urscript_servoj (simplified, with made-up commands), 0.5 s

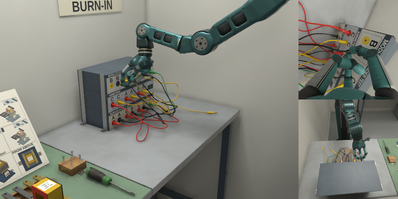R joints -5 47 55 17 -110 9, 677 107 1061, 52 22 -83, 85 -14 50, 19, tips 0 30 106, 10 6 150, -10 6 150. Torso joints 836. Base. Camera -133 1079 1441, 55 -77 -34, -82 -58 -1
servoj([-0.0856, 0.8268, 0.9652, 0.2921, -1.9118, 0.1502])
rq_move(222)
set_thumb([0.000, 0.030, 0.106])
set_index([0.010, 0.006, 0.150])
set_middle([-0.010, 0.006, 0.150])
set_torso([0.836])
set_base([0.000, 0.000, 0.0000])

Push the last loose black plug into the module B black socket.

servoj([-0.0864, 0.8301, 0.9575, 0.2906, -1.9062, 0.1492])
set_index([-0.010, -0.006, 0.134])
set_middle([0.011, -0.006, 0.135])
set_base([0.000, 0.000, -0.0001])
